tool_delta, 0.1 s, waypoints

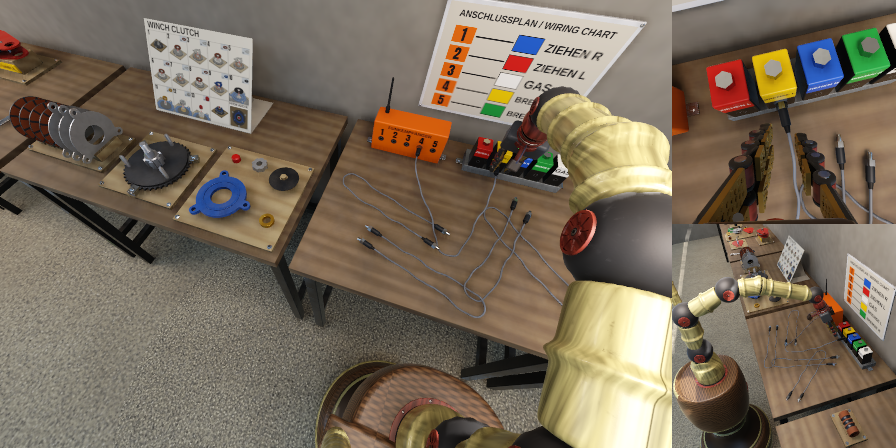R 483 621 579, 18 93 33, 86 1 -51, 25. Base. Camera 740, 0 85 52, 100 0 0

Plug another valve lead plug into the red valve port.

R485493487493503516500 B500501500
